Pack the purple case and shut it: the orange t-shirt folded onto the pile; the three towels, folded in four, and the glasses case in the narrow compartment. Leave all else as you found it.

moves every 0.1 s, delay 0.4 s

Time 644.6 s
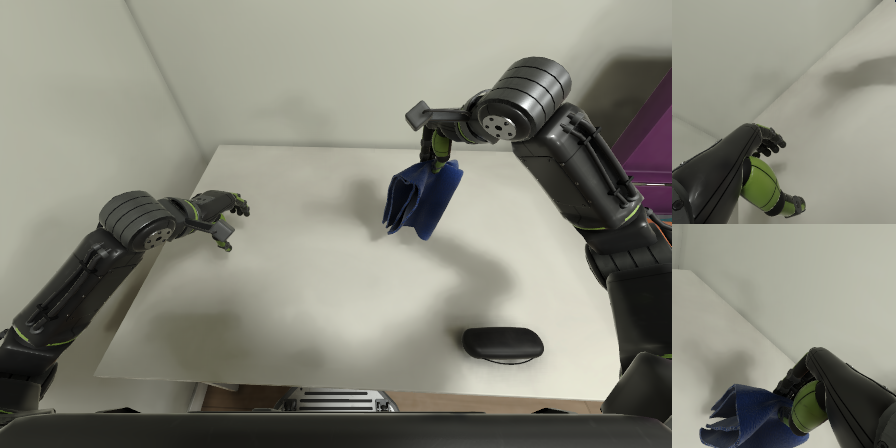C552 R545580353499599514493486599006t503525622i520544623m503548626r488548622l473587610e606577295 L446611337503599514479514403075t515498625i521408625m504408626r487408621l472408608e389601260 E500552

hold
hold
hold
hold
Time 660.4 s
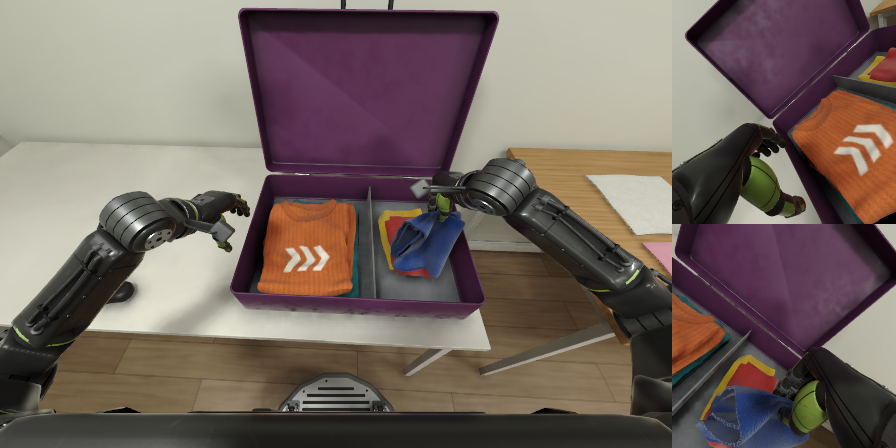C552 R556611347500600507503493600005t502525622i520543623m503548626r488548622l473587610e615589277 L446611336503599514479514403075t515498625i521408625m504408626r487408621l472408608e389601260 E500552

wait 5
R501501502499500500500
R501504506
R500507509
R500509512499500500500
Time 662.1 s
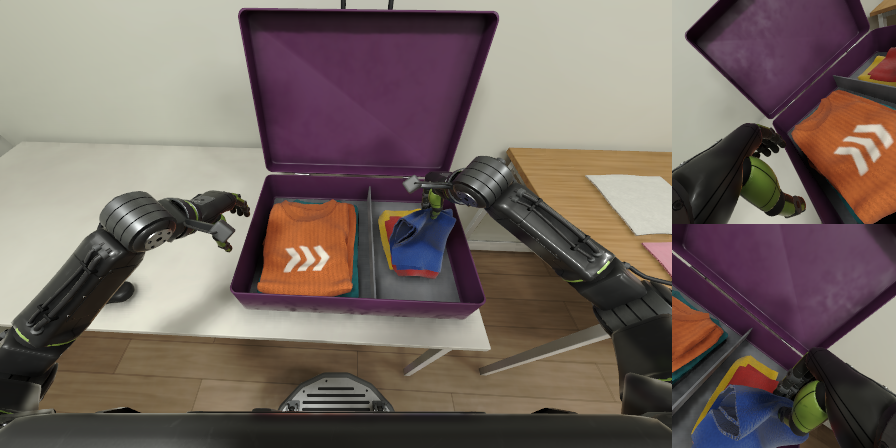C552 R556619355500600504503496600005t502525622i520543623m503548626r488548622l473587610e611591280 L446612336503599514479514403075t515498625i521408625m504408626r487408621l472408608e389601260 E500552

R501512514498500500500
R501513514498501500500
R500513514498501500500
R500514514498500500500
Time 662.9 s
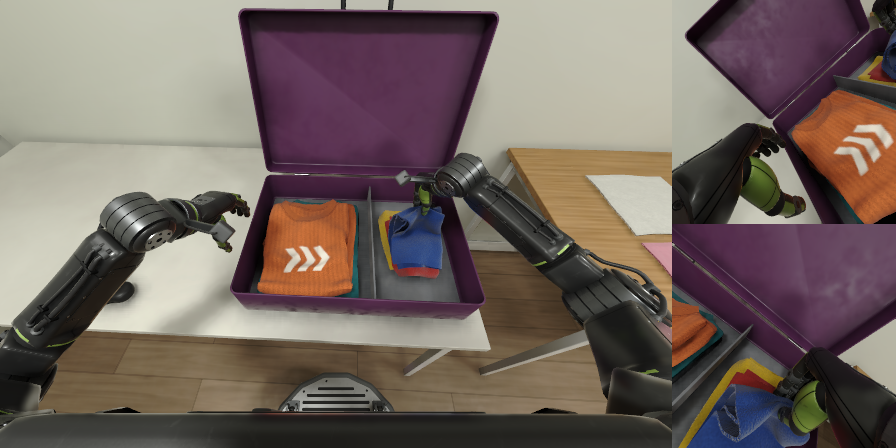C552 R557631368500600498504502600005t502524622i520542623m503548626r488548622l473587610e604594286 L446612336503599514479514403075t515498625i521408625m504408626r487408621l472408608e389601259 E500552

R500513514498500500500
R500513514498500500500
R501514514498500500500
R501513513498501500500
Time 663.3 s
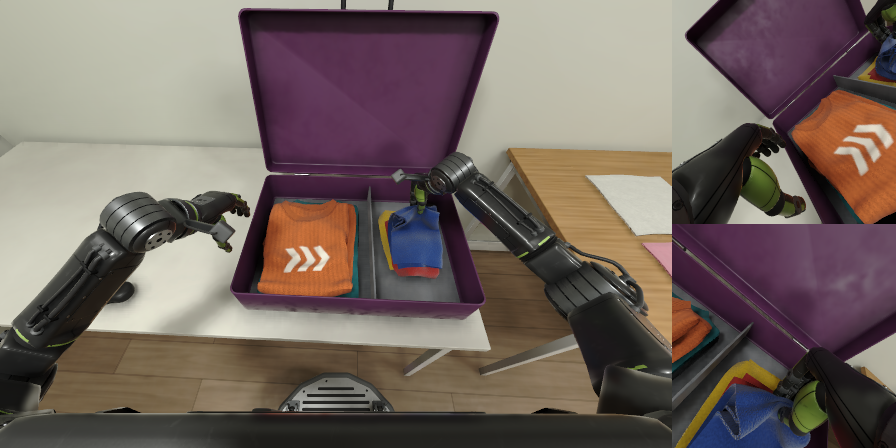C552 R557637375500600494503506600006t502524623i520542623m503548625r488547622l473587610e599594289 L446612336503599514479514403075t515498625i521408625m504408626r487408621l472408608e389601259 E500552

R500512512498501500500
R500511511498500500500
R500508508
R500505506
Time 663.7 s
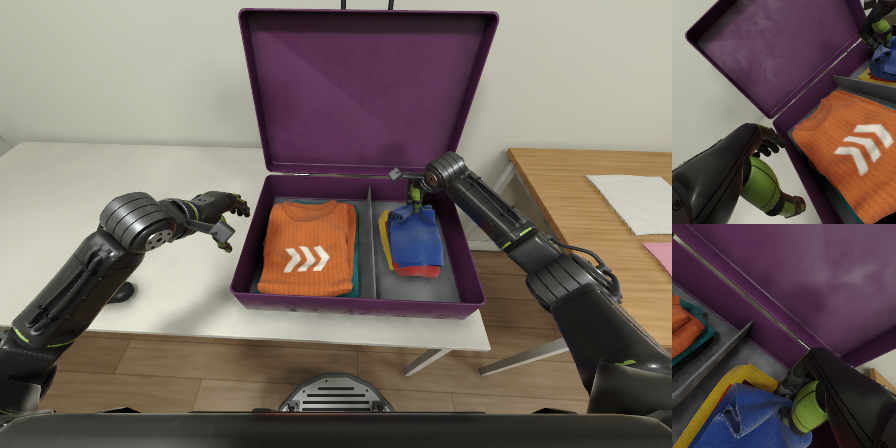C552 R557644381499600491503509600006t502524623i520542623m503548625r488547622l473587610e593594294 L446612336503599514479514403075t515498625i521408625m504408626r487408621l472408608e389601259 E500552

R501503502
hold
hold
hold
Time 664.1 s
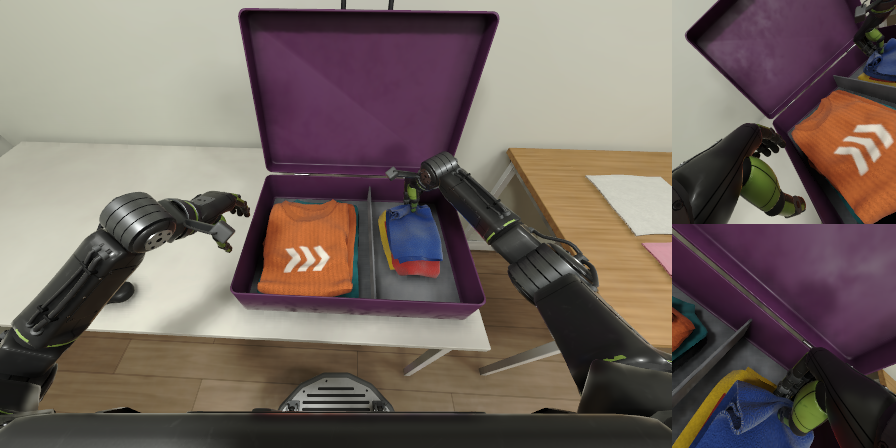C552 R557649386499599488503512599006t502524623i520542623m503547625r488547622l473587610e587594297 L446612336503599514479514403075t515498625i521408625m504408626r487408621l472408608e389601259 E500552

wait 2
Rt516537487i498488493m502492495r500498498l499500500
Rt514522495i500506501m501504498r499506500l500495501
R500498500501500500500t513504501i501522503m500515500r498521502l501490500
R500498500502500500500t512497502i501527502m500517500r500522500l501490499
R500498500503500500500t510494502i500523500m501515499r499516499
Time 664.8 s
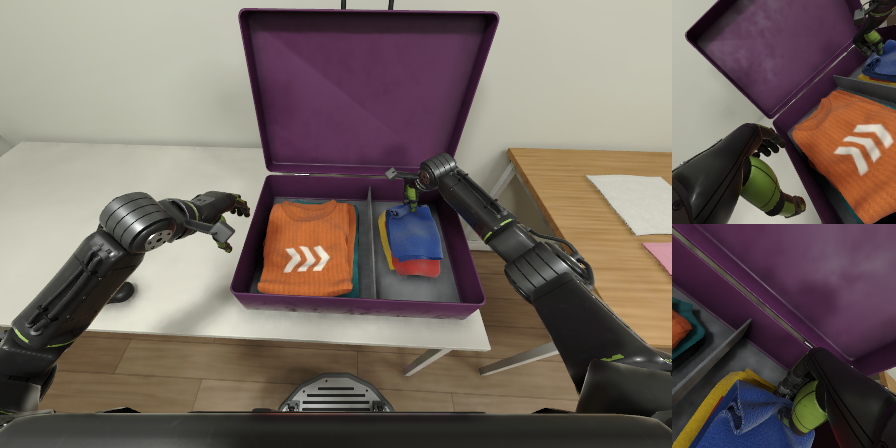C552 R557650387499599488503512599006t502524623i520542623m503547625r488547622l473587610e586594298 L446612336503599514479514403075t515498625i521408625m504408626r487408621l472408608e389601259 E500552

R500498500503500500500t505494501i499513500m501512500r500507499l499500499
R501498500503500500500t501498500i499503500m500506500r501503500l500499499
R501498500503500500500t499500500i500498500r501501500
Rm500499500
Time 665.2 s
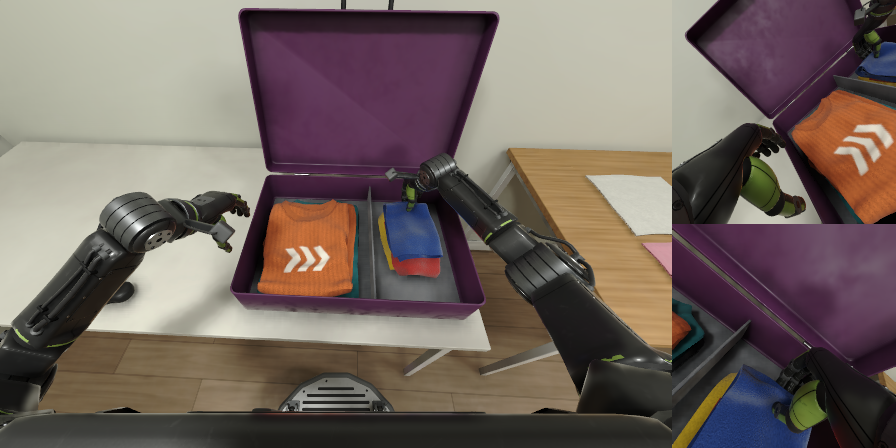C552 R557650387499600490503510599025t514525624i522566625m504564625r487567622l473575610e587594297 L446612336503599514479514403075t515498625i521408625m504408626r487408621l472408608e389601259 E500552

R500499500502500500500
Rt499500500i500499500
R501499500501500500500
R501498500501500500500
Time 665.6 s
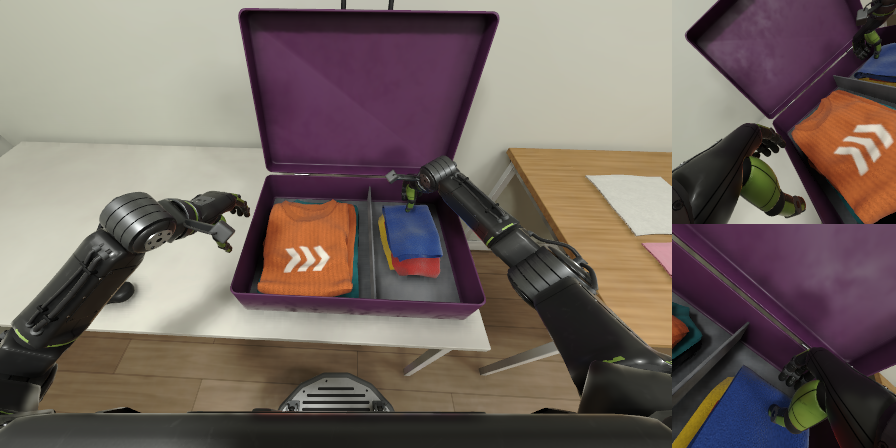C552 R557649388499600494503506600035t516522624i521572625m504572625r488572622l473574609e588595296 L446612336503599514479514403075t515498625i521408625m504408626r487408621l472408608e389601259 E500552

hold
hold
hold
R500499501502500500500
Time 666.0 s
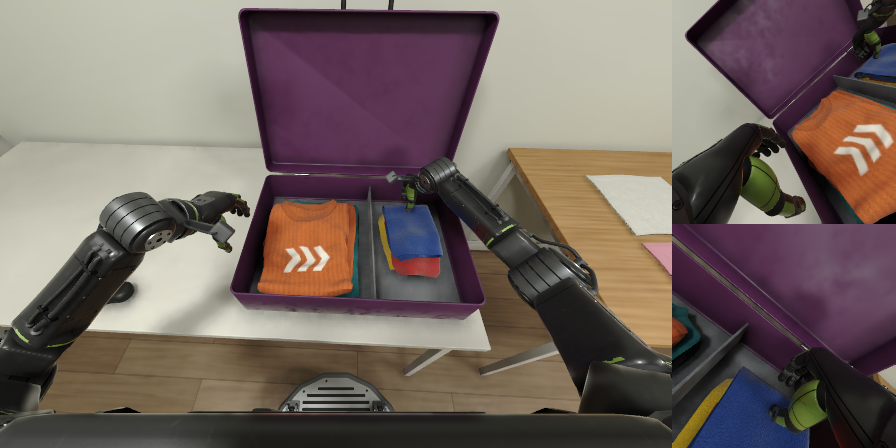C552 R557649388499600496503504600034t515522625i521571625m504571625r488572622l473573609e588595296 L446612336503599514479514403075t515498625i521408625m504408626r487408621l472408608e389601259 E500552

R500498503505500500500
R500496505507500499500
R501494507509500499500
R500492506509500500500
R500491505508500500500
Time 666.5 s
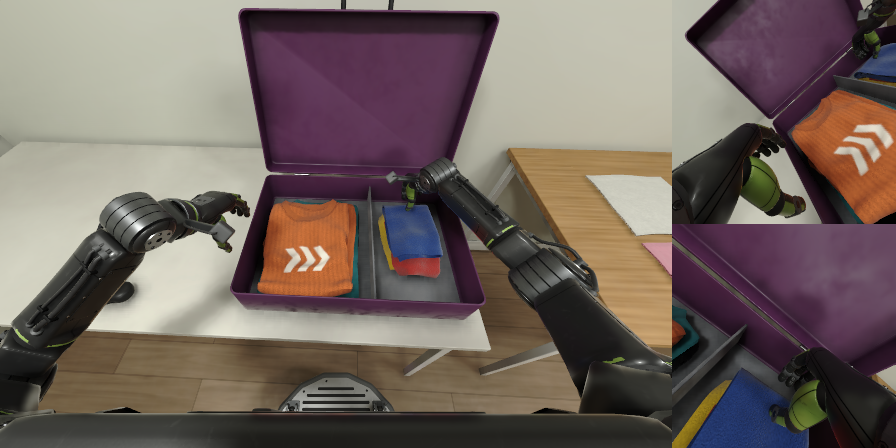C552 R557649389499600499503501600034t515522625i521571625m504571625r488572622l473573609e588595296 L446612336503599514479514403075t515498625i521408625m504408626r487408621l472408608e389601259 E500552

R500489503507500500500
R500487501506500500500
R501486500
R501487499
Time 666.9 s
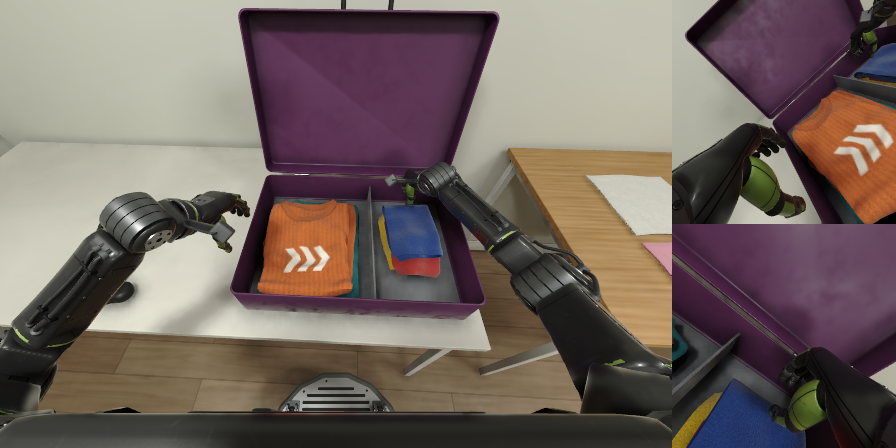C552 R557647392500600509503491600034t515522625i521571625m504571625r488572622l473573609e589597294 L446612336503599514479514403075t515498625i521408625m504408626r487408621l472408608e389601259 E500552

R500487498501500500500e505494502
R500487497
R500488497
R501489496
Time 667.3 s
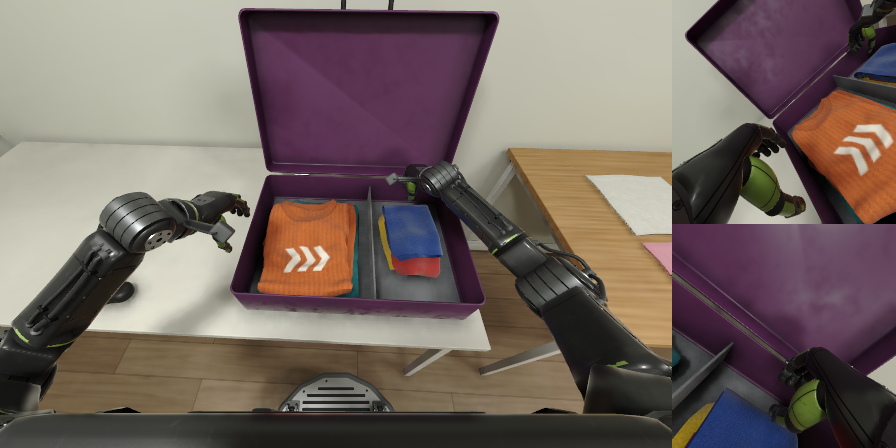C552 R557643394500599517503483599034t515522625i521571625m504571625r488572622l473573609e591597293 L446612336503599514479514403075t515498625i521408625m504408626r487408621l472408608e389601259 E500552

R501491496
R500493496
hold
R500498499
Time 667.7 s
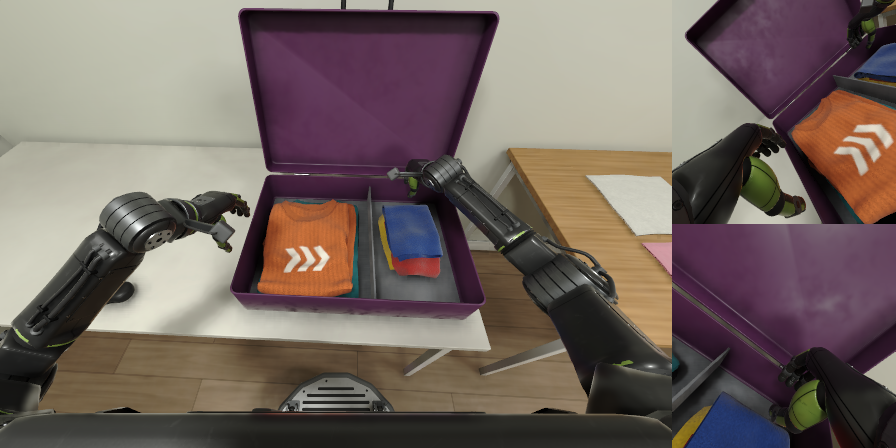C552 R557637393500598518503482598034t515522625i521571625m504571625r488572622l473573609e593595293 L446612336503599514479514403075t515498625i521408625m504408626r487408621l472408608e389601259 E500552

R501499499
hold
L499499499t500507500i500494500m500493500r500494500l500493497
R500497498 L493499498t500509500i500491500m500491500r500492500
